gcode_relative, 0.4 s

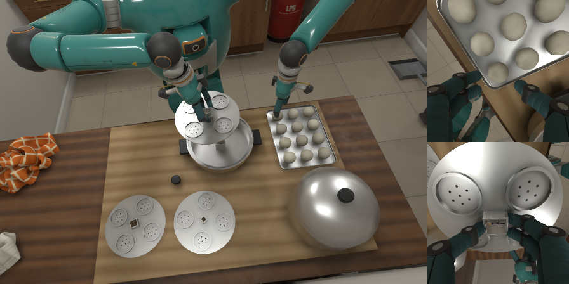R 452 -21 229, 4 28 -96, -99 16 0, 28, tips 0 -25 145, 12 20 146, -12 20 146. L 407 247 81, 0 1 -100, 76 -64 -1, 46, tips 0 32 145, 12 -31 146, -12 -31 146. Base. Camera 887 -83 805, -50 8 -86, 27 96 -7

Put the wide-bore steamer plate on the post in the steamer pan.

T1 G91 G1 X5.7 Y25.0 Z-6.1 A0.0 B0.0 C0.0 S12.8
T2 G91 G1 X0.0 Y0.0 Z0.0 A0.0 B0.0 C0.0 S46.5
